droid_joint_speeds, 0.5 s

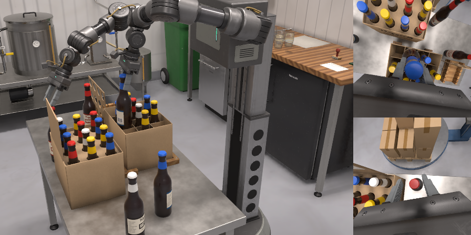R joints 89 6 -125 41 -33 8 -57, 818 -148 300, 55 17 -82, 30 -95 0, 50. L joints 109 1 -112 100 -64 -1 12, 527 2 380, 27 -6 -96, 4 -100 7, 33. Torso joints 896. Base. Camera 980 1502 988, -38 -81 -44, -91 42 0

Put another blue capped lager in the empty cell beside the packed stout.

[0.01, 0.00, 0.00, 0.01, 0.00, -0.01, 0.00, 0.54, -0.24, -0.18, -0.18, -0.17, 0.06, -0.19, -0.01, 1.00, -0.001, 0.000, 0.000, 0.000]
